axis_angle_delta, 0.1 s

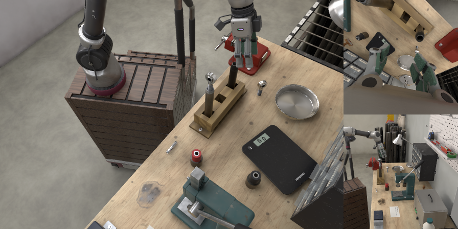R 335 508 266, 22 24 -95, -96 20 -18, 64. Camera 1003 432 950, -51 -15 -84, -18 98 -7

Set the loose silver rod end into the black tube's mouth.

position: 0.5 2.6 -1.6; rotation: -0.58 0.21 0.78 8.3
